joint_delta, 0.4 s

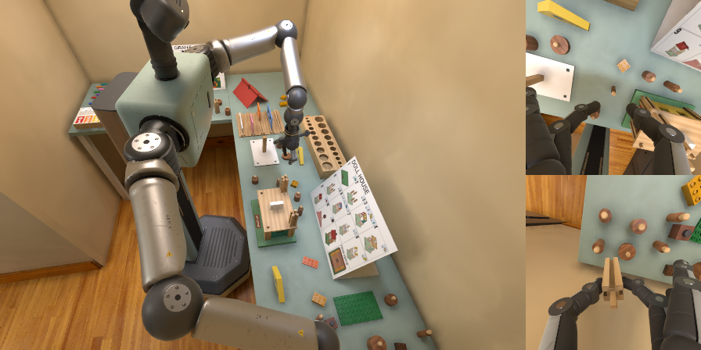R joints 88 69 -109 73 -67 1 60, 503 -596 155, 4 -8 -100, 82 57 -1, 17, tips 0 -19 144, 23 88 140, 0 16 146, -23 85 142. L joints 102 35 -120 120 -65 -2 -72, 432 163 198, 1 0 -100, 45 -89 0, 37, tips 0 28 145, 23 -103 129, 0 -27 147, -23 -102 129. Torso joints 841. Base. Camera 375 -632 1035, -4 63 -78, 100 10 2

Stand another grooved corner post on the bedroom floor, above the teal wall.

R582520484543451519292485t500523489i500496503m500465480r500497502 L496499498497503496498501t500501500i500501500m500500500r500500500 T504 B500500500
